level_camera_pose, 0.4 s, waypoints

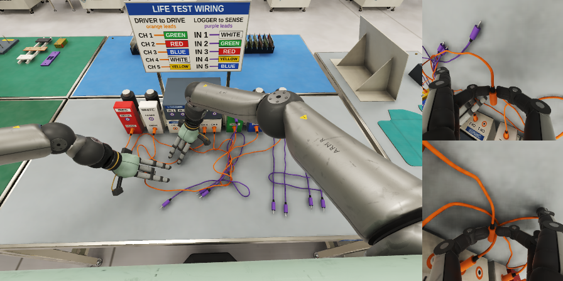R -106 687 481, -23 97 1, -52 -11 -85, 9, tips 0 -14 128, 23 83 143, 0 12 129, -23 84 143. L -226 631 313, 43 89 14, -90 42 13, 6, tips 0 13 128, 23 -85 143, 0 -10 129, -23 -81 144. Base. Head -2 53. Camera 695, 0 80 60, 100 0 0
R474672370477597501448489415009t500500500i500500500m500500500r500500500 L443658328543589514410542513006t500500500i500500500m500500500r500500500 B500500500 E500500

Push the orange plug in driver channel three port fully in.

R478667367477597501448489415000t500507496i500495502m500490495r500498501 L443658328543589514410542513000t500487493i500495497m500524481
